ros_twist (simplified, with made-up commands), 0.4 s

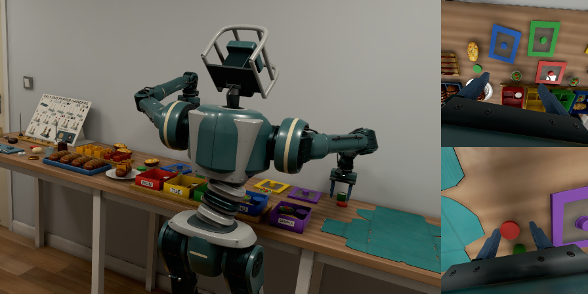R 572 -352 38, 0 1 -100, -1 100 1, 60. L 498 421 279, 0 0 -100, -18 -98 0, 102. Base. Camera -1125 -451 585, 90 38 -23, 40 -91 10

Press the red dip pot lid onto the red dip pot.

right_twist: {linear: {x: 0.005, y: -0.008, z: -0.005}, angular: {x: 0.00, y: 0.00, z: 0.00}}
right_gripper: {position: 0.060}
left_twist: {linear: {x: 0.000, y: 0.000, z: 0.000}, angular: {x: 0.00, y: 0.00, z: 0.00}}
left_gripper: {position: 0.102}
cmd_vel: {linear: {x: 0.000, y: 0.000}, angular: {z: 0.000}}
